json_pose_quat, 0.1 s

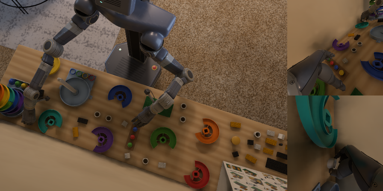R 807 -303 740, 44 -47 -77, 72 70 -2, 20, tips 15 22 125, 15 71 126, 6 44 74, -10 40 66, -21 39 60. L 432 332 880, 2 -27 -96, -97 23 -8, 96, tips 15 12 123, 21 -106 124, 4 -106 125, -13 -107 122, -28 -104 102. Base. Camera 579 442 2250, -19 -11 -98, -49 87 0
{"right": {"position": [0.807, -0.303, 0.740], "rotation": [0.311, 0.362, 0.867, -0.141], "gripper": 0.020, "thumb": [0.015, 0.022, 0.125], "index": [0.015, 0.071, 0.126], "middle": [0.006, 0.044, 0.074], "ring": [-0.010, 0.040, 0.066], "little": [-0.021, 0.039, 0.060]}, "left": {"position": [0.432, 0.332, 0.880], "rotation": [0.077, 0.608, -0.782, 0.113], "gripper": 0.096, "thumb": [0.015, 0.012, 0.123], "index": [0.021, -0.106, 0.124], "middle": [0.004, -0.106, 0.125], "ring": [-0.013, -0.107, 0.122], "little": [-0.028, -0.104, 0.102]}, "base": [0.000, 0.000, 0.000]}

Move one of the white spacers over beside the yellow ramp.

{"right": {"gripper": 0.004, "thumb": [0.015, 0.032, 0.123], "index": [0.016, 0.061, 0.124], "middle": [0.006, 0.043, 0.071], "ring": [-0.010, 0.040, 0.063], "little": [-0.021, 0.039, 0.057]}}
